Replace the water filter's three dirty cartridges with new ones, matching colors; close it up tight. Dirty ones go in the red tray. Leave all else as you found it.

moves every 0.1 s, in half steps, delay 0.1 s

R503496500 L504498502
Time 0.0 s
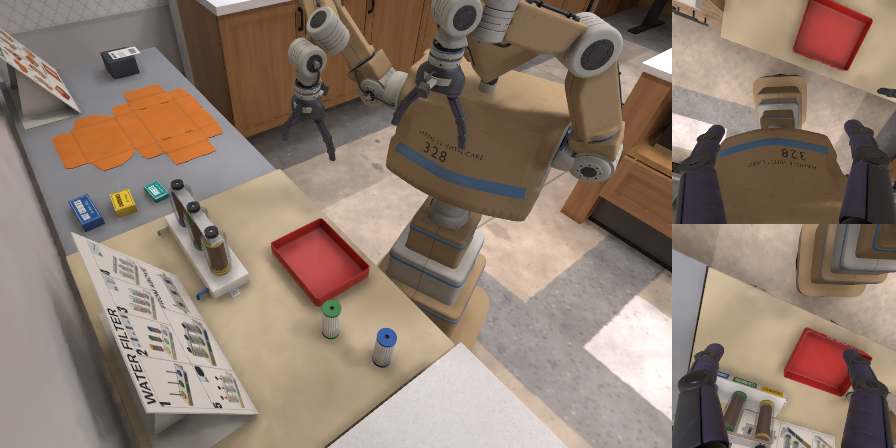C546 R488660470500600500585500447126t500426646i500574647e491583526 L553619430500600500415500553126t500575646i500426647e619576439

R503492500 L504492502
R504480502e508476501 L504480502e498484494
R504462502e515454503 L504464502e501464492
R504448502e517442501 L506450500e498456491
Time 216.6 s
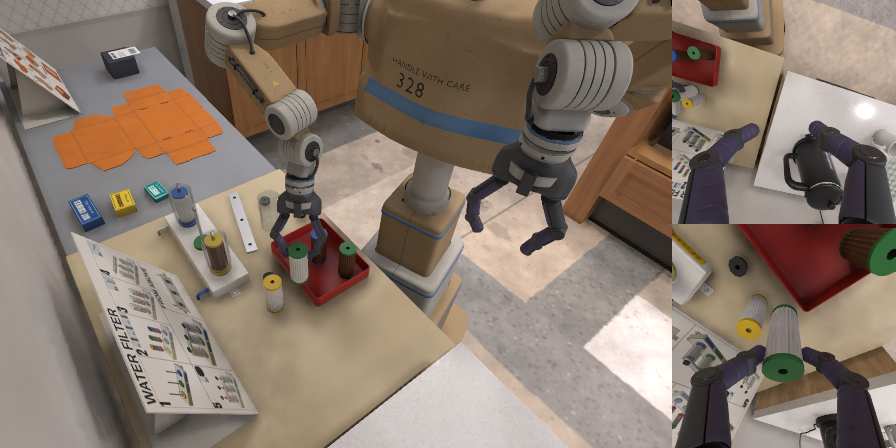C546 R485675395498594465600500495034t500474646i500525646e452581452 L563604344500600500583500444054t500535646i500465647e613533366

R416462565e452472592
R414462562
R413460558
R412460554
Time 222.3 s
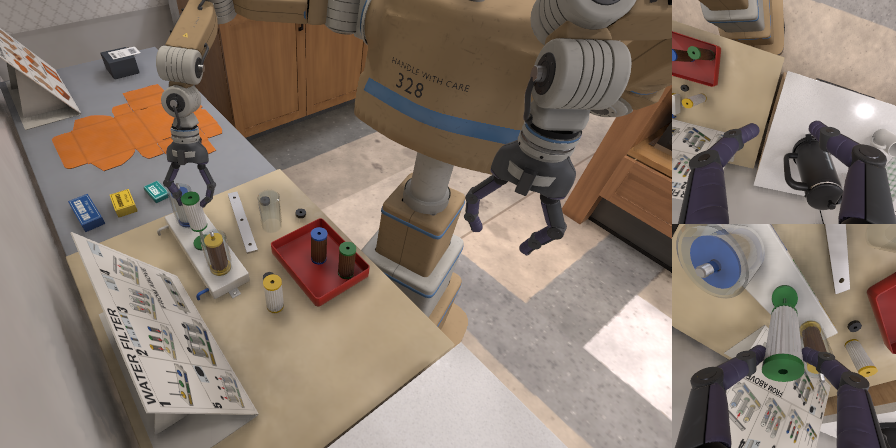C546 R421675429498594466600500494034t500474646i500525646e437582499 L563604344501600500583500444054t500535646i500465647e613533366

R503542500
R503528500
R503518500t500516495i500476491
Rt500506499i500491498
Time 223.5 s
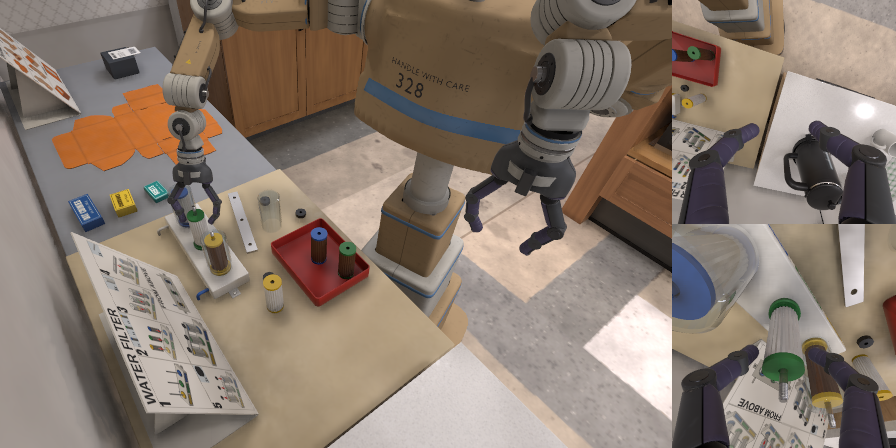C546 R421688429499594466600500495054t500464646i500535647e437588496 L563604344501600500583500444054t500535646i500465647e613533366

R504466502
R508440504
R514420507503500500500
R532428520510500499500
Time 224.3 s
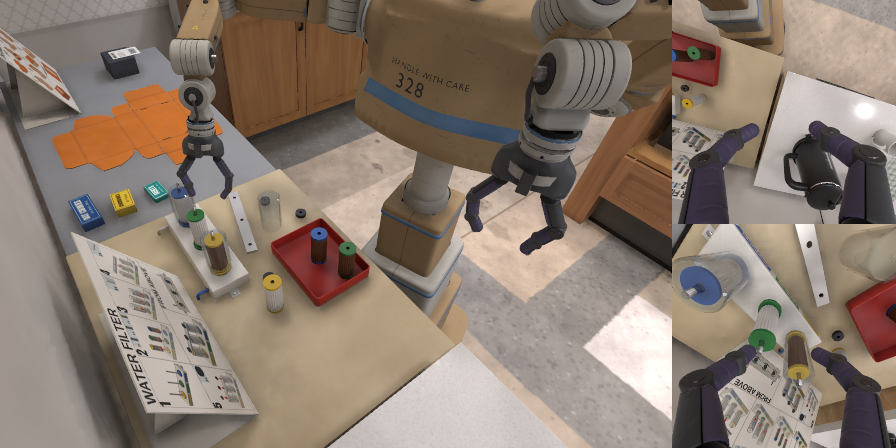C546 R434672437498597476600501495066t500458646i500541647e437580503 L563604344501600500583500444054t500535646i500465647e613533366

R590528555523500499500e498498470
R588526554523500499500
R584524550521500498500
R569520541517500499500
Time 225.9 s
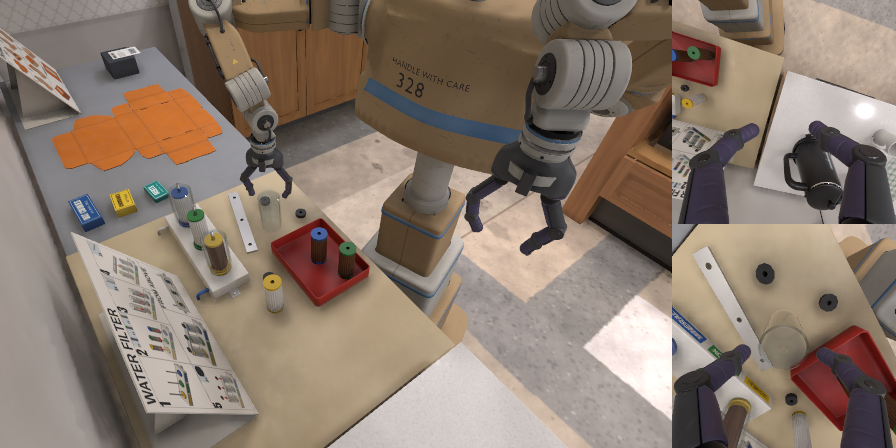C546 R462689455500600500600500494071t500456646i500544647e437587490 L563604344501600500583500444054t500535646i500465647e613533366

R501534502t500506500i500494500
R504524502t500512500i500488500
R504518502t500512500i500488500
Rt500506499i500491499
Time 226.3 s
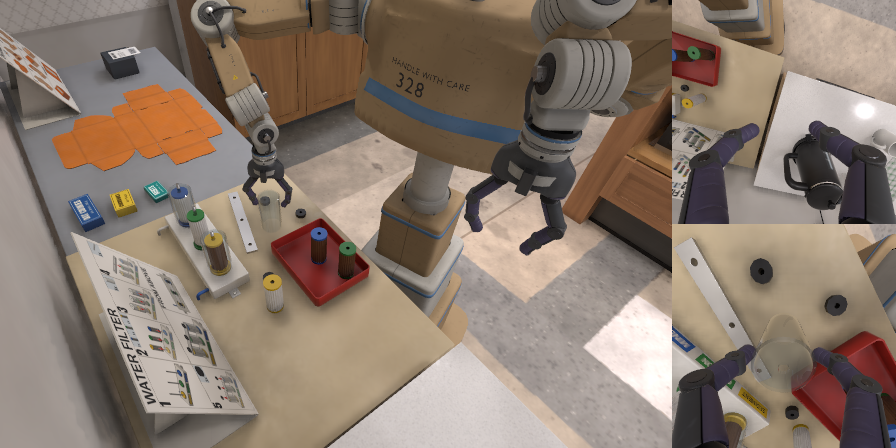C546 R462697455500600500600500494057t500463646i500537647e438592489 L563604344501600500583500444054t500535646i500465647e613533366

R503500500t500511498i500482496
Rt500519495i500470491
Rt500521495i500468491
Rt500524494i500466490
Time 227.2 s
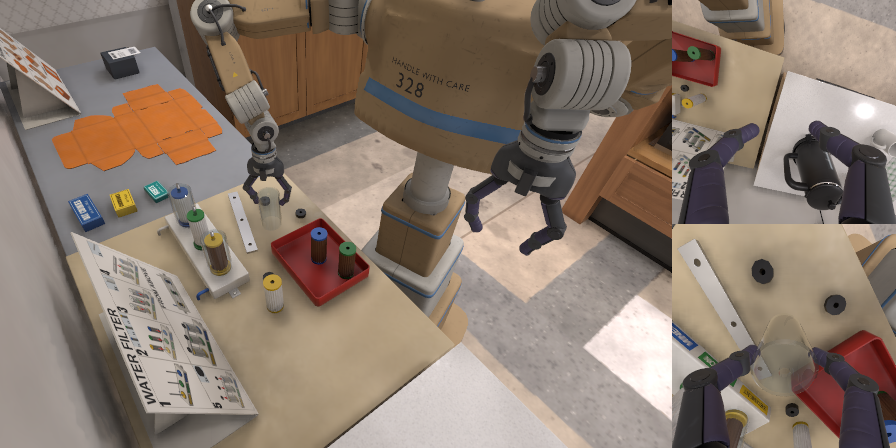C546 R462694455500600500600500494052t500466646i500534646e437591490 L563604344501600500583500444054t500535646i500465647e613533366

R503470500
hold
R501494502
hold
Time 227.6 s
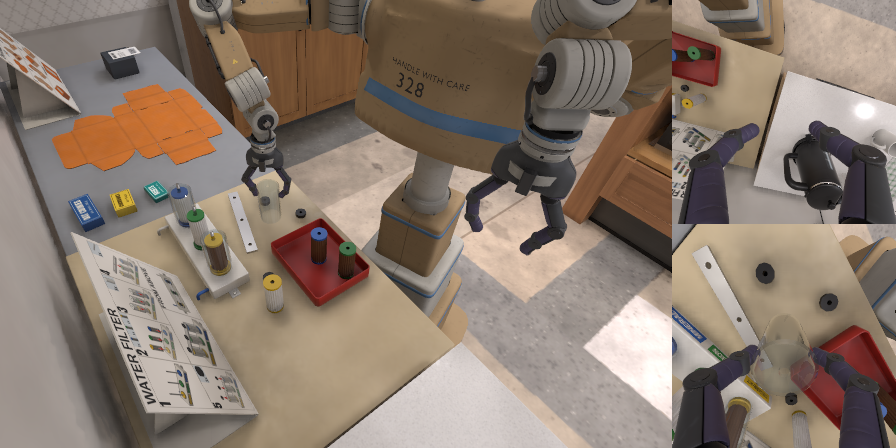C546 R462688455500600500600500494052t500466646i500534646e437588491 L563604344501600500583500444054t500535646i500465647e613533366

hold
R503482500
R502464499
R492440494
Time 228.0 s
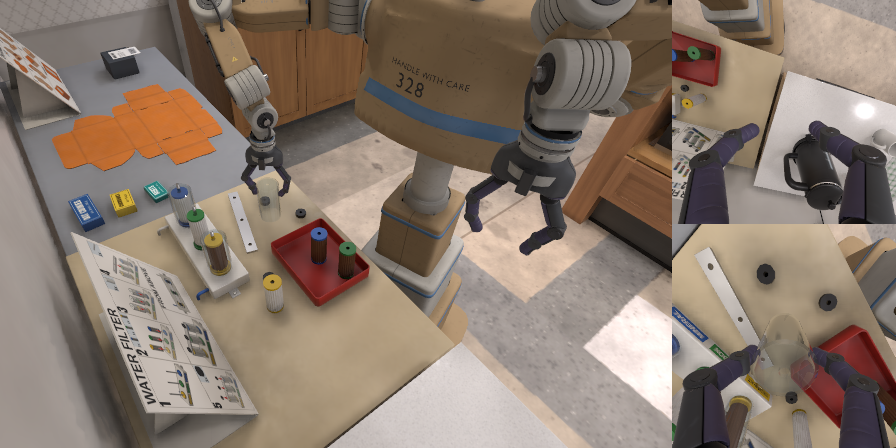C546 R462684455500600500600500494052t500466646i500534646e437586492 L563604344501600500583500444054t500535646i500465647e613533366

R479420484
R458418472e503450503
R441428461
R430434451
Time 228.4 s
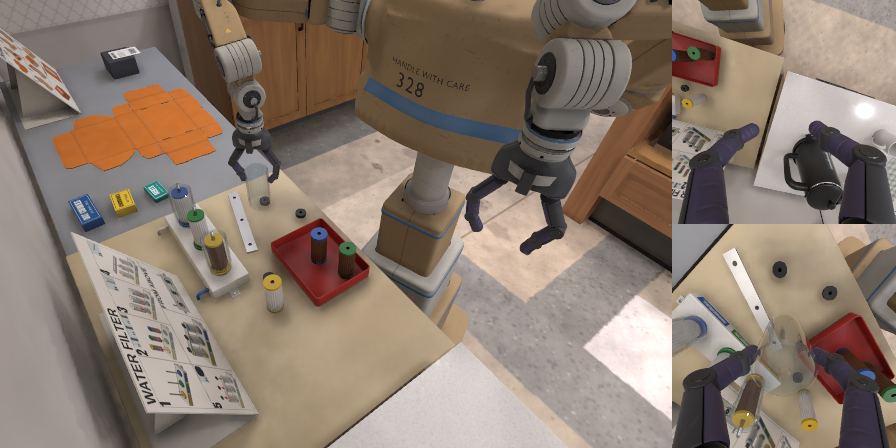C546 R453668449500600500600500494052t500466646i500534646e437576495 L563604344501600500583500444054t500535646i500465647e613533366

R428440448e507458474
R426442450e510456463
R426442450e512464456
R428444451e514472449
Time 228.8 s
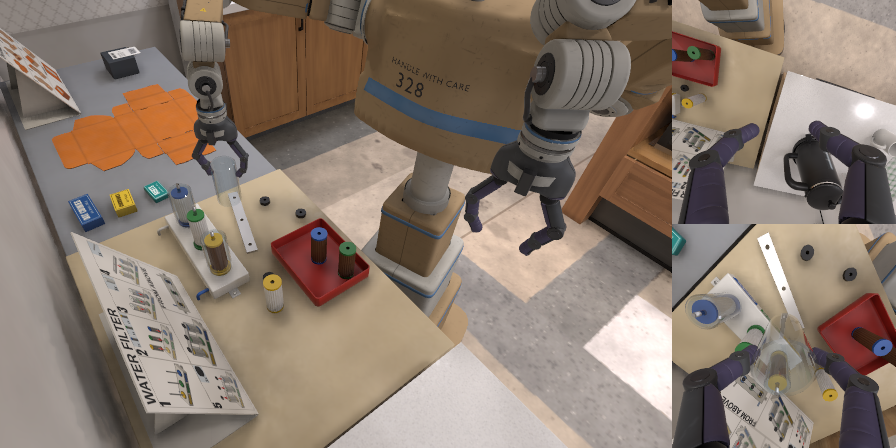C546 R438657439501600500600499494052t500466646i500534646e438570490 L563604344501600500583500444054t500535646i500465647e613533366

R430446454e516478442
R442456462e518480443
R457470471
R476500484
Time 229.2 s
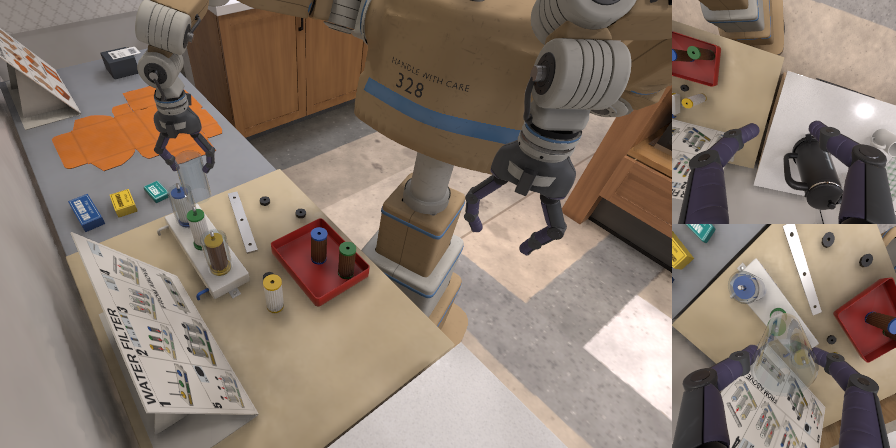C546 R423647430501600500600499494052t500466646i500534646e441564480 L563604344501600500583500444054t500535646i500465647e613533366

R493530495
R500552500
R503564500
R504580502
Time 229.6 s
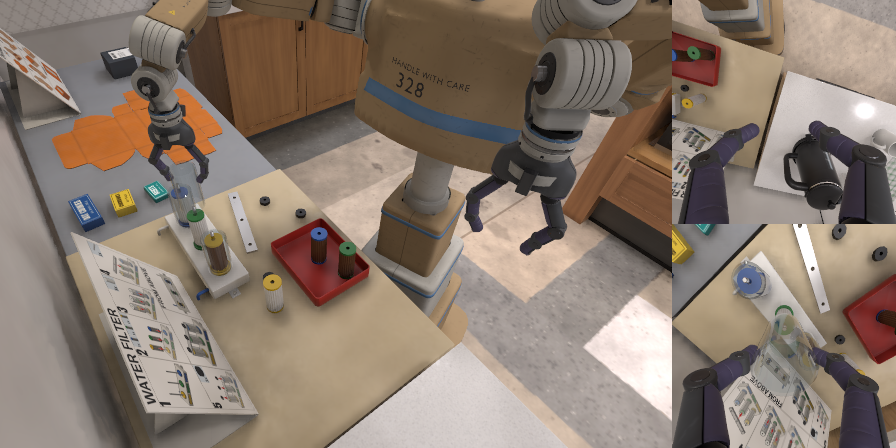C546 R420658428500600500600500494052t500466646i500534646e441569475 L563604344501600500583500444054t500535646i500465647e613533366

R504588502
R504584502
R504572502
R504552502
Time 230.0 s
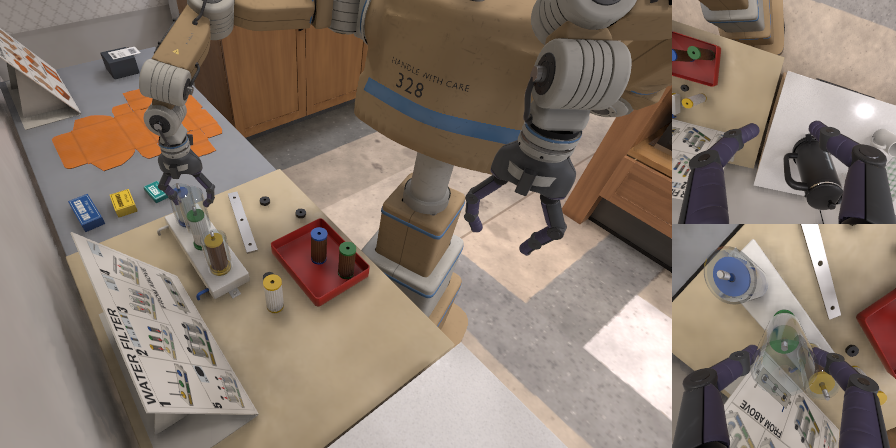C546 R420675428500600501600500494052t500466646i500534646e441578473 L563604344501600500583500444054t500535646i500465647e613533366

R504532502
R504512502
hold
hold
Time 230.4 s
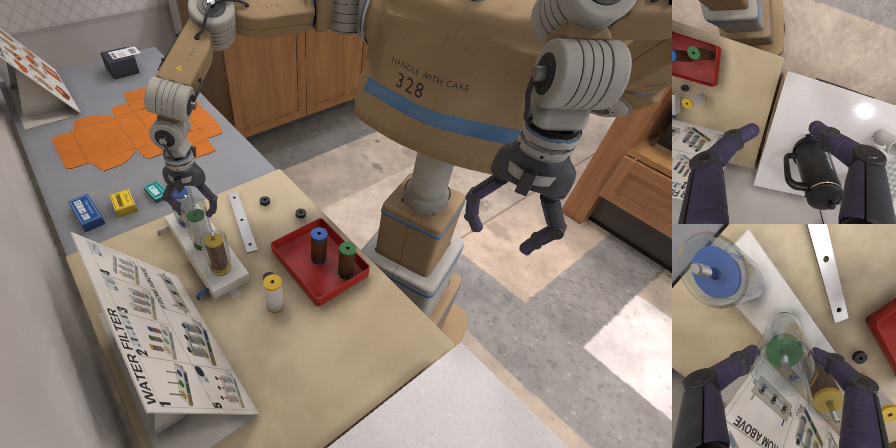C546 R421681428500600500600500494052t500466646i500534646e441583472 L563604344501600500583500444054t500535646i500465647e613533366

R503500500
R503506500
R504506502
R504502502
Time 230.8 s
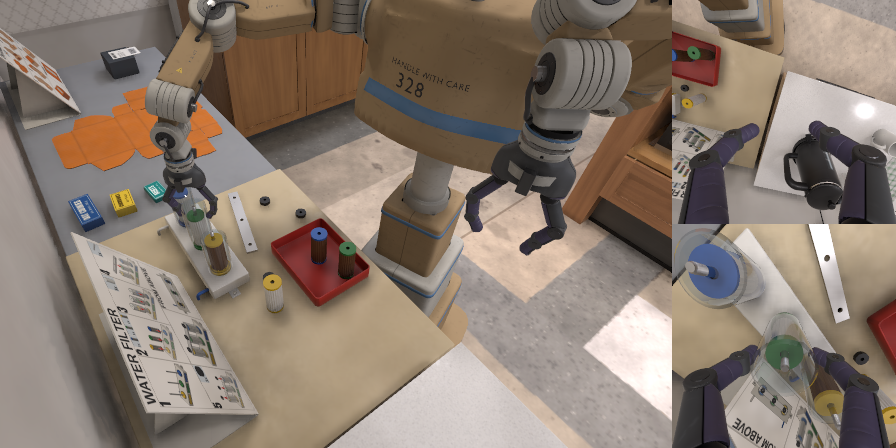C546 R420683428500600500600500494052t500466646i500534646e441584471 L563604344501600500583500444054t500535646i500465647e613533366

R504500502
hold
hold
hold
R501504502
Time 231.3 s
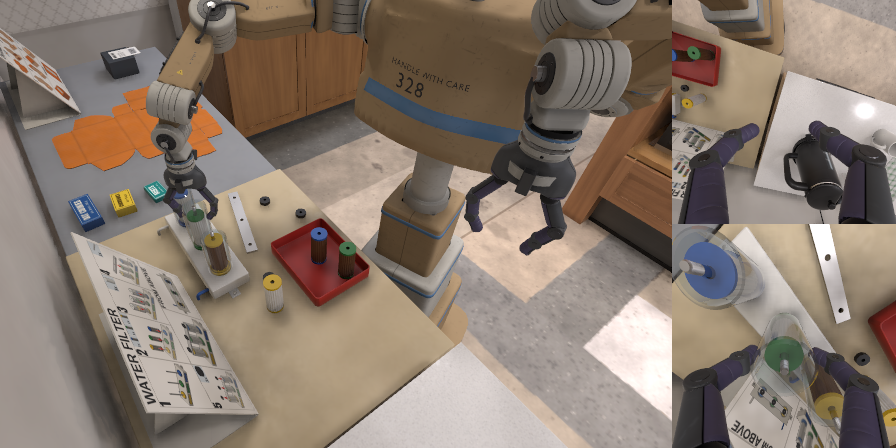C546 R421683428500600500600500494052t500466646i500534646e441585471 L563604344501600500583500444054t500535646i500465647e613533366

R501512502
R504514502
R504512502
R504506502
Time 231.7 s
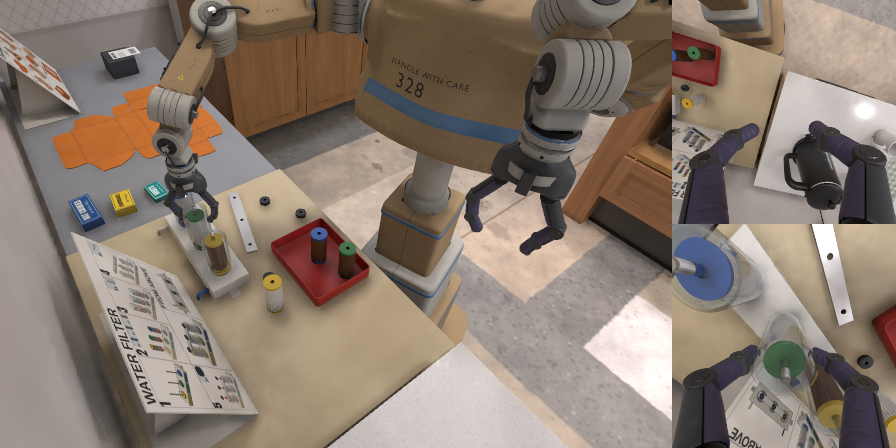C546 R420687428500600500600500494052t500466646i500534646e442587470 L563604344501600500583500444054t500535646i500465647e613533366

R504500502
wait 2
R504498502
R504502502
R503502500
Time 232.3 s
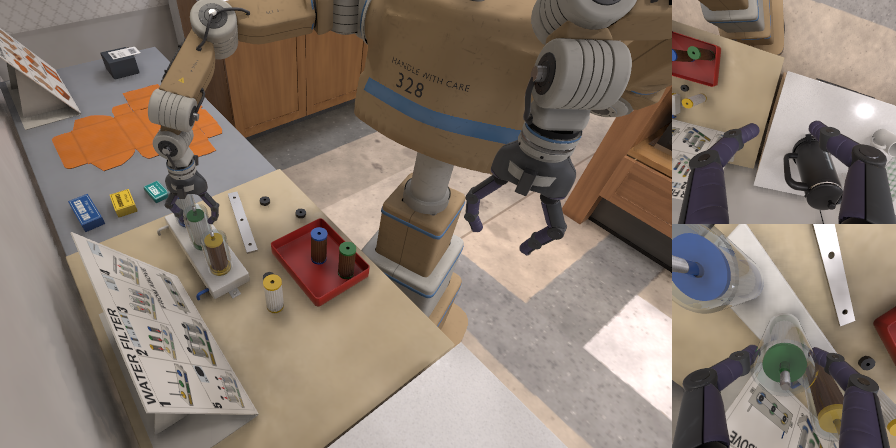C546 R421688428500600500600500494052t500466646i500534646e442588470 L563604344501600500583500444054t500535646i500465647e613533366

R503502500t500517496i500474493
Rt500506499i500491499
Rt500499500i500501500
Rt500497500i500503500
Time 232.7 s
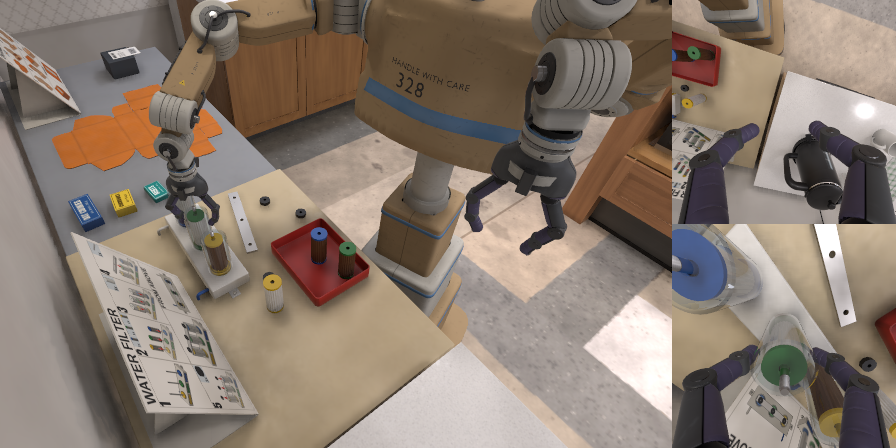C546 R421689428500600500600500494054t500465646i500536646e442588470 L563604344501600500583500444054t500535646i500465647e613533366

R501498502500498500500t500495500i500504500
Rt500490500i500509500
R504496502t500492500i500509500
Rt500496500i500504500
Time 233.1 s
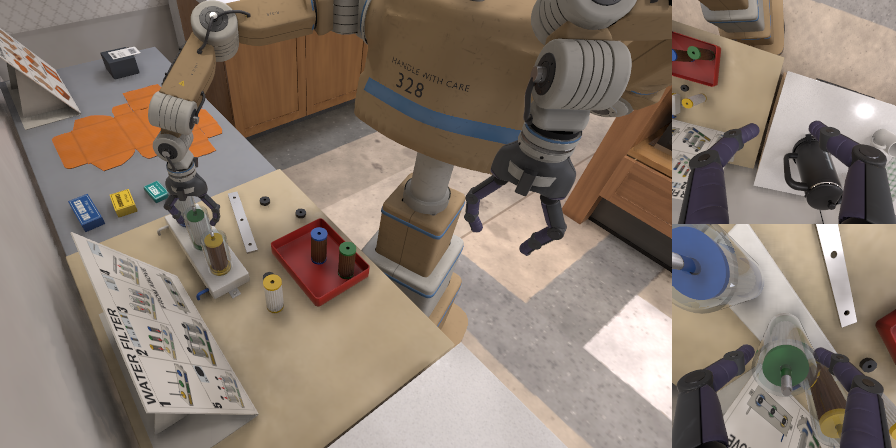C546 R420689428500600500600500495068t500457646i500542646e442588469 L563604344501600500583500444054t500535646i500465647e613533366

R504494502
R504482502
R504464502
R510440494
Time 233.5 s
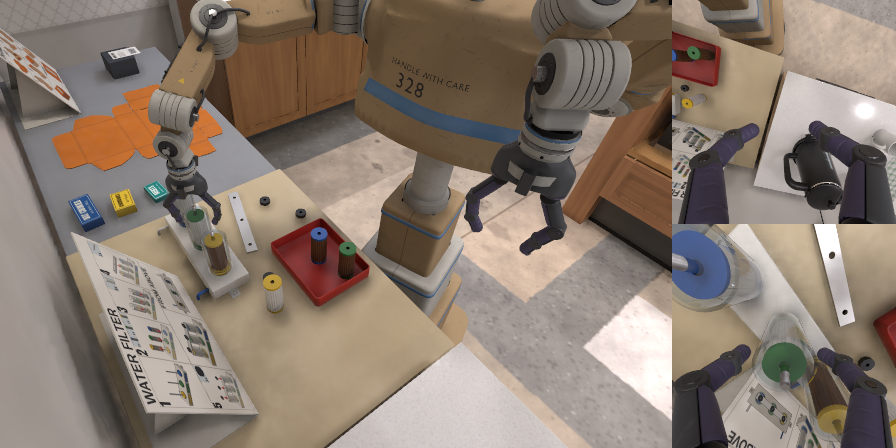C546 R420687428500600500600500495072t500455646i500545646e442587470 L563604344501600500583500444054t500535646i500465647e613533366

R520426480
R538442458
R554468436
R560492428
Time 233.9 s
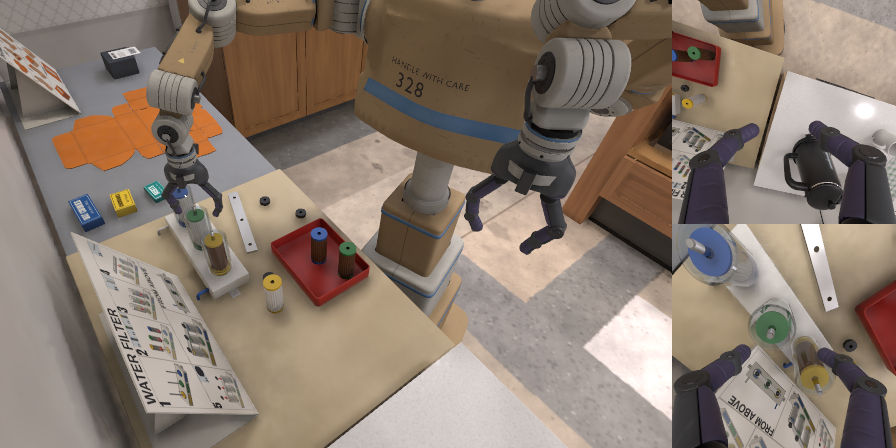C546 R427674419500600500600500495072t500455646i500544646e443580466 L563604344501600500583500444054t500535646i500465647e613533366

R557508434500502500500
R542522454
R523532478
R509544495
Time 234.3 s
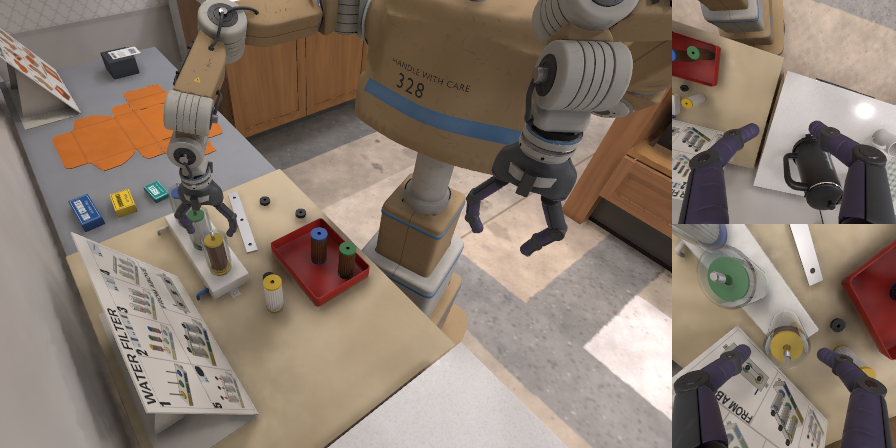C546 R435678409500600500600500494072t500455646i500544646e448583457 L563604344501600500583500444054t500535646i500465647e613533366

R504550502t500506500i500494500
R503540503t500512500i500488500
R503524503t500512500i500488500
R503510503t500503500i500495500
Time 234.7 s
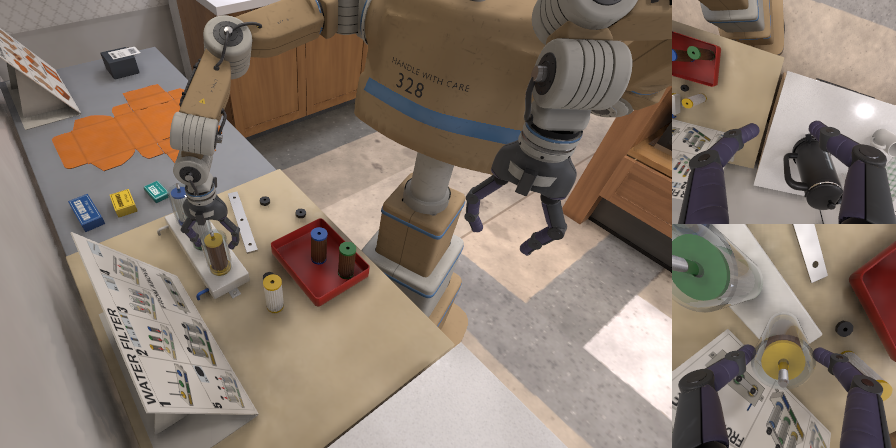C546 R436688408500600500600500494057t500463646i500537646e451590454 L563604344501600500583500444054t500535646i500465647e613533366

R503502503t500508498i500486497
Rt500517496i500475493
Rt500521495i500469491
R503496503t500521495
R503484503t500524494i500467490
